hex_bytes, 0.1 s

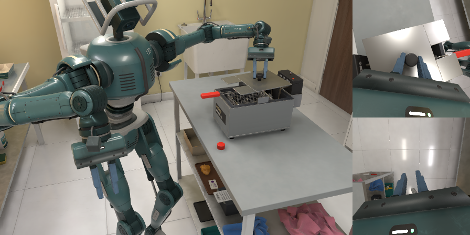R -173 490 528, 11 94 -31, -90 -4 -44, 24. L 345 524 1251, -9 82 -57, -98 1 18, 31. Base. Camera 779, -2 50 87, 100 3 0

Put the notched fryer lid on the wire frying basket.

800800800800800800C737A984883F7C77FD840FCC800800800
